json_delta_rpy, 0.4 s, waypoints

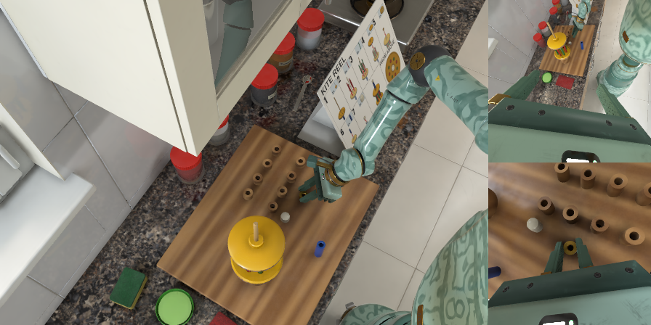R 396 -351 63, 57 13 -81, 21 -98 -1, 24. L 402 261 511, 7 -74 -67, -88 27 -39, 110. Camera 441 228 1325, 10 -46 -88, -99 -14 -3

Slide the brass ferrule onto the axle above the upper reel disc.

{"right": {"position": {"x": 8.5, "y": 11.3, "z": 50.0}, "rotation": {"roll": 0.0, "pitch": -0.1, "yaw": -0.5}, "grip": 0.00}, "left": {"position": {"x": 0.6, "y": -0.4, "z": -0.6}, "rotation": {"roll": 0.6, "pitch": -0.1, "yaw": -0.1}}}
